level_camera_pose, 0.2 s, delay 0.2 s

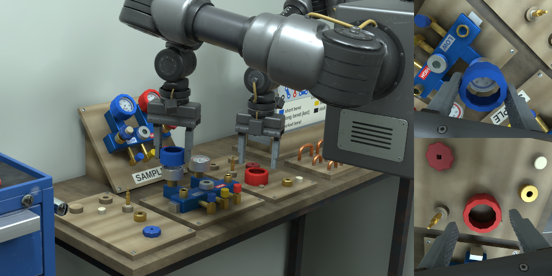R 147 541 1597, 0 100 0, 93 0 -36, 71. L -56 491 1475, 0 100 0, -96 0 27, 58. Base. Camera 595, 1 29 96, 100 -4 0
R537635649500600500593500464071 L486623619500600500404500527058 B500500500

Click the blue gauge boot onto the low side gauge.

L486625619500600500404500527047
